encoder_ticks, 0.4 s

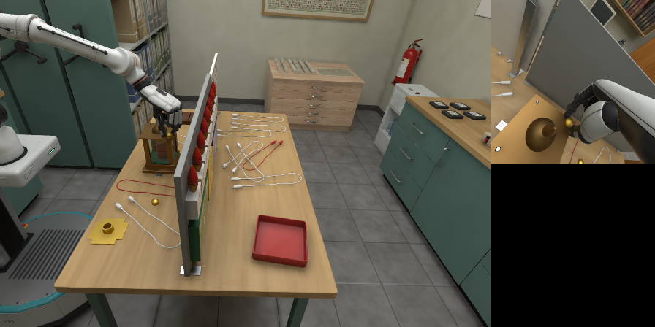R joints -2 20 90 -20 41 -4, 743 13 194, -3 -9 -100, 100 -1 -3, 0, tips 7 51 177, 37 80 178, 8 63 99, -14 58 88, -31 58 79. Torso joints 471. Base. Camera 993 -990 753, 5 82 -57, 100 -2 6
2029,2273,3070,1818,2515,2004,0,7,51,177,37,80,178,8,63,99,-14,58,88,-31,58,79,471,0,0,2048

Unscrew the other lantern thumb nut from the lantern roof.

2030,2274,3070,1819,2513,2003,5,5,46,177,38,86,178,8,63,99,-14,58,87,-30,58,80,470,0,0,2048
